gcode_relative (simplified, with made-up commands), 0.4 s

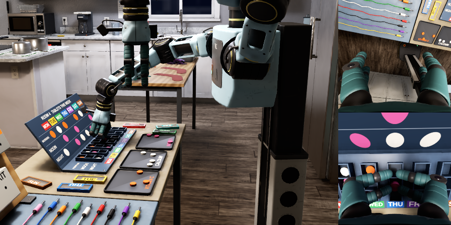R 550 -296 32, 19 -4 -98, -18 -98 0, 5, tips 19 -11 107, 19 10 107, -19 13 108, -19 -13 108. L 359 312 400, 0 0 -100, 0 -100 0, 112, tips 19 66 131, 19 -66 131, -19 -66 131, -19 66 131. Base. Camera 318 1277 572, -3 -96 -26, -100 4 -1

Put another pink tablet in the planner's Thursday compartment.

T1 G91 G1 X0.3 Y0.2 Z-2.5 A0.0 B0.0 C0.0 S4.4
T2 G91 G1 X-0.4 Y-0.1 Z0.1
